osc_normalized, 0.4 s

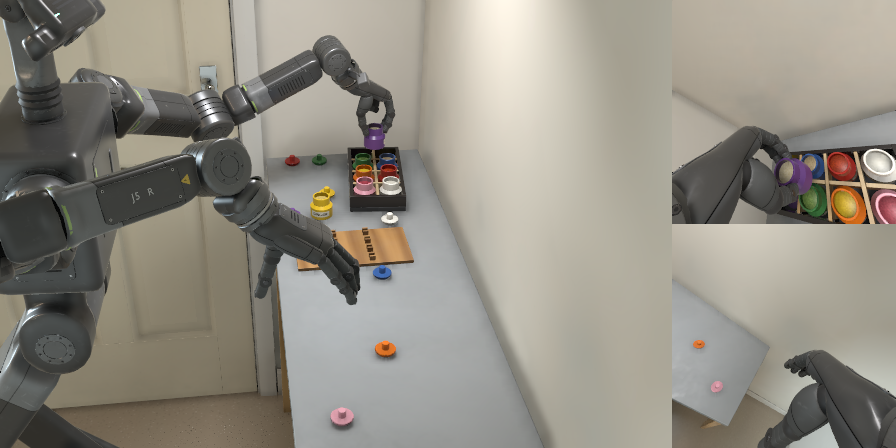R 383 -326 339, 0 0 -100, 100 0 0, 96, tips 15 -12 123, 21 106 124, 4 106 125, -13 107 122, -28 104 102. L 579 562 136, 0 0 -100, -90 -44 0, 30, tips 15 -24 124, 24 -69 125, 6 -70 125, -10 -43 56, -22 -42 50. Base. Camera 360 -1267 1030, 6 84 -53, 100 -7 -1

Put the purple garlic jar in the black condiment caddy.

[-0.001, 0.002, 0.001, 0.000, 0.000, 0.000, -1.00, 0.000, 0.000, 0.000, 0.000, 0.000, 0.000, 0.000, 0.000, 0.000, 0.000, 0.000, 0.000, 0.000, 0.000, 0.000, -0.123, 0.292, -0.089, -0.003, -0.001, 0.012, 0.67, 0.000, 0.000, 0.000, 0.000, 0.000, 0.000, 0.000, 0.000, 0.000, 0.000, 0.000, 0.000, 0.000, 0.000, 0.000, 0.000, 0.000, 0.000]
